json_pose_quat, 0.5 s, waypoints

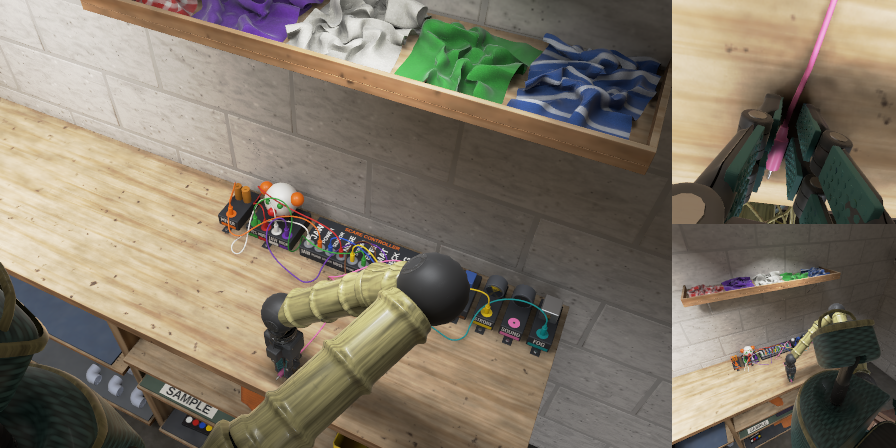R 571 -174 858, 0 0 -100, -27 -96 0, 15. Camera -117 -545 2249, 63 22 -75, 33 -95 0
{"arm": {"position": [0.571, -0.174, 0.858], "rotation": [0.000, 0.991, -0.135, 0.002], "gripper": 0.015}}

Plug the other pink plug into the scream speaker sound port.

{"arm": {"position": [0.572, -0.175, 0.877], "rotation": [0.002, 0.991, -0.135, 0.008], "gripper": 0.000}}
